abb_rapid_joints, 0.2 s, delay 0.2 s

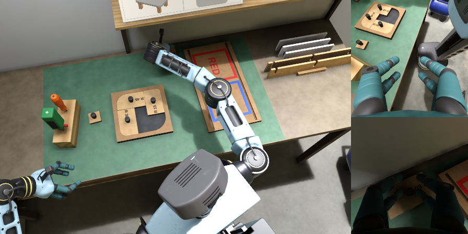R joints 93 20 -92 44 49 -78 166, 734 -318 853, 48 -52 -70, -74 -68 0, 26, tips 19 -21 131, 19 21 131, -19 22 131, -19 -22 131. L joints 91 86 -64 106 -44 98 -150, 372 288 971, -3 -65 -76, -100 6 -1, 40, tips 19 28 131, 19 -28 131, -19 -28 131, -19 28 131. Torso joints 503. Base. Camera 1 115 1884, 36 -24 -90, -57 -82 0
T_ROB_R: MoveAbsJ [92.8,19.7,-92.1,43.9,49.1,-77.7,166.1], vmax, fine, tool0;
T_ROB_R: g_MoveTo 26.4;
T_ROB_R: Set_thumb [18.6,-21.1,131.0];
T_ROB_R: Set_index [18.6,21.5,130.8];
T_ROB_R: Set_middle [-18.6,21.6,130.6];
T_ROB_R: Set_ring [-18.6,-21.7,130.7];
T_ROB_L: MoveAbsJ [91.0,85.9,-64.1,106.4,-43.6,97.8,-150.0], vmax, fine, tool0;
T_ROB_L: g_MoveTo 40.3;
T_ROB_L: Set_thumb [18.6,28.4,131.4];
T_ROB_L: Set_index [18.6,-28.1,131.5];
T_ROB_L: Set_middle [-18.6,-27.9,131.1];
T_ROB_L: Set_ring [-18.6,27.8,131.3];
Set_torso [502.9];
Set_base [0.0,0.0,0.0];

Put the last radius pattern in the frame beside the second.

T_ROB_R: MoveAbsJ [92.2,19.7,-92.1,44.0,48.8,-77.3,166.4], vmax, fine, tool0;
T_ROB_R: g_MoveTo 12.5;
T_ROB_R: Set_thumb [18.6,-12.8,131.1];
T_ROB_R: Set_index [18.6,15.1,131.0];
T_ROB_R: Set_middle [-18.6,15.4,130.9];
T_ROB_R: Set_ring [-18.6,-15.3,130.8];
T_ROB_L: Set_index [18.6,-28.3,131.5];
T_ROB_L: Set_middle [-18.6,-28.4,131.1];
T_ROB_L: Set_ring [-18.6,27.7,131.2];
Set_base [0.0,0.1,0.0];
